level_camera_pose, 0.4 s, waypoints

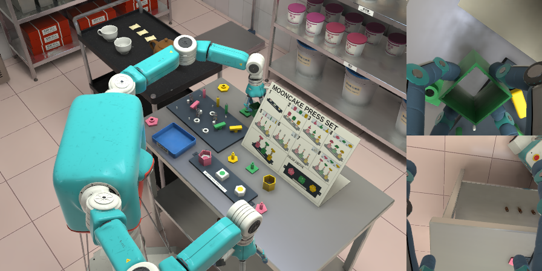R 96 1125 621, 0 100 0, -4 0 100, 126, tips 0 -73 123, 72 0 123, 0 72 123, -72 0 123. L 220 1241 1411, 8 99 -10, 47 -13 -87, 40, tips 0 27 122, 26 0 122, 0 -26 122, -27 0 122. Base. Camera 1339, 0 71 71, 100 1 0
R524781405500600500496500600126t500500500i500500500m500500500r500500500 L555810603508599490547487413040t500500500i500500500m500500500r500500500 B500500500

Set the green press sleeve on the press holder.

L537808594508599490552488416024t500488496i480500491m500517493r520500491
